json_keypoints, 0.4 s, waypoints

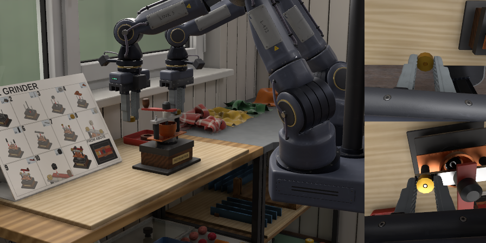R 492 -7 176, 0 0 -100, 23 97 0, 24. L 520 236 199, 0 0 -100, -25 -97 0, 22. Base. Camera -208 1578 520, 39 -90 -22, -92 -40 0
{"right": {"points": [492.4, -7.3, 296.1, 487.2, -28.4, 176.0, 497.1, 14.4, 176.1]}, "left": {"points": [520.2, 236.3, 319.3, 515.1, 215.6, 199.3, 525.7, 256.6, 199.3]}, "base": [0.0, 0.0, 0.000]}

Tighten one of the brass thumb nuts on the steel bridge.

{"right": {"points": [492.5, -7.0, 295.3, 483.1, -11.2, 175.4, 501.4, -2.5, 175.3]}, "left": {"points": [520.2, 236.2, 319.5, 517.9, 226.0, 199.5, 523.0, 245.8, 199.4]}, "base": [0.1, 0.2, 0.000]}
